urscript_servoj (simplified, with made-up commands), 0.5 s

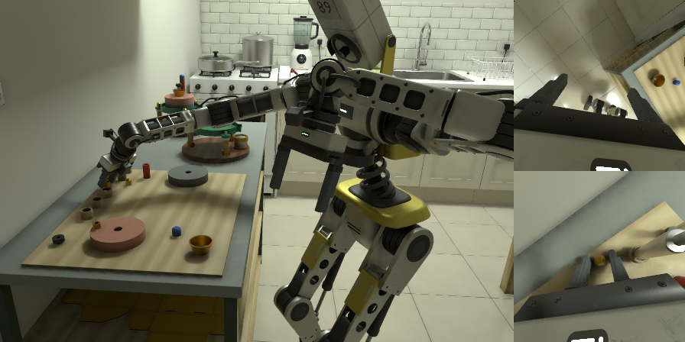R joints 68 37 -67 46 -141 68 67, 642 -467 27, 35 -45 -82, -80 -60 0, 34. L joints 129 67 -107 123 97 -91 -114, 396 280 253, 30 6 -95, 21 -98 0, 110. Torso joints 388. Base. Camera 776 880 575, -41 -83 -37, -90 44 2
right: servoj([1.1799, 0.6433, -1.1664, 0.8013, -2.4627, 1.1845, 1.1747])
right: rq_move(176)
left: servoj([2.2566, 1.1749, -1.8618, 2.1475, 1.6860, -1.5956, -1.9921])
left: rq_move(0)
set_torso([0.388])
set_base([0.000, 0.000, 0.0000])

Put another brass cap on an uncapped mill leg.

right: servoj([1.1809, 0.6401, -1.1693, 0.7967, -2.4654, 1.1866, 1.1730])
right: rq_move(240)
set_base([0.000, 0.000, 0.0002])
